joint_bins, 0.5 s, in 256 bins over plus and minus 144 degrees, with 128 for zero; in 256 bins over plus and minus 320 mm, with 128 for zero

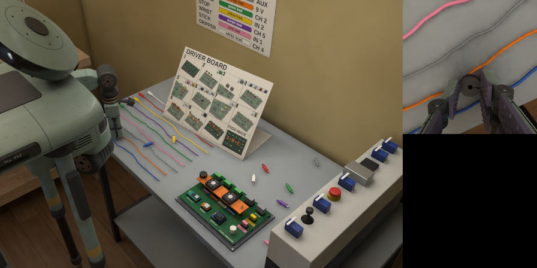R joints -120 102 73 142 70 90 6, 425 203 28, 0 0 -100, -51 -86 0, 24. Torso joints 616. Base. Camera -127 -913 995, 51 58 -63, 74 -67 0

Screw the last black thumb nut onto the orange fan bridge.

129 131 121 126 121 131 127 30 128 128 128 128
